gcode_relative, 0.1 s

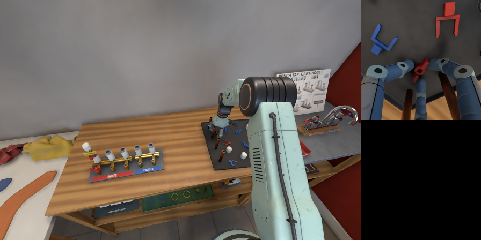R 562 -136 882, -1 0 -100, -35 93 1, 31, tips 0 -22 147, 21 11 147, -22 13 146. Base. Head -11 45. Camera 50 195 1561, 69 -13 -71, -18 -98 0

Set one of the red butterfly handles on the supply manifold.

G91 G1 X0.0 Y0.0 Z0.0 A0.0 B0.0 C0.0 S23.1
M100 (thumb) 0.0 1.4 0.0
M100 (index) -1.6 -0.7 0.0
